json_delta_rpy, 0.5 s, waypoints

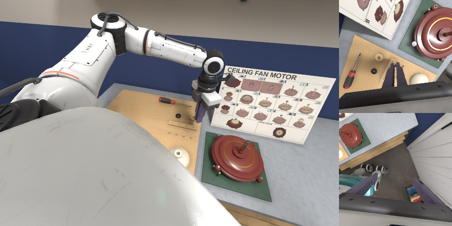R 272 -379 430, 0 0 -100, 0 -100 0, 128. L 466 260 103, 0 1 -100, -37 -93 -1, 8. Base. Head 49 46. Camera 123 61 527, 45 53 -72, 76 -65 0

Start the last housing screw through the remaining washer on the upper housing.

{"right": {"position": {"x": 0.0, "y": -0.1, "z": 0.0}}, "left": {"position": {"x": 49.6, "y": -89.7, "z": 3.3}, "rotation": {"roll": -0.5, "pitch": 0.0, "yaw": 32.5}, "grip": 0.00}, "base": {"forward": -0.1, "left": 0.0, "turn_left": 0.0}, "head": {"pan": -0.1, "tilt": 0.0}}
